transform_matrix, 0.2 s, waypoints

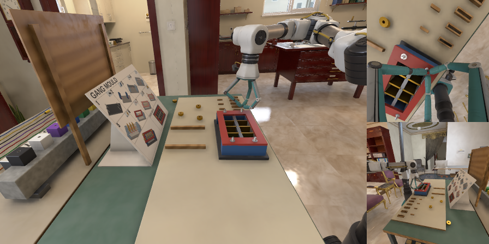R 292 -445 72, 5 0 -100, -98 20 -5, 9, tips 0 -9 167, 10 6 168, -10 6 168. Base. Camera 605 230 417, -8 -88 -47, -99 12 -6
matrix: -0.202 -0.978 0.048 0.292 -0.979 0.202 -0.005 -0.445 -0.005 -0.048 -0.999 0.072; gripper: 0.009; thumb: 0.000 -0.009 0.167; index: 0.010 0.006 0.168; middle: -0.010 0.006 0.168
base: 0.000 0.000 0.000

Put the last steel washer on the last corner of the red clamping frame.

matrix: -0.204 -0.978 0.043 0.295 -0.979 0.204 -0.011 -0.444 0.002 -0.044 -0.999 0.068; gripper: 0.000; thumb: 0.000 -0.001 0.161; index: -0.002 -0.001 0.160; middle: 0.003 0.002 0.161
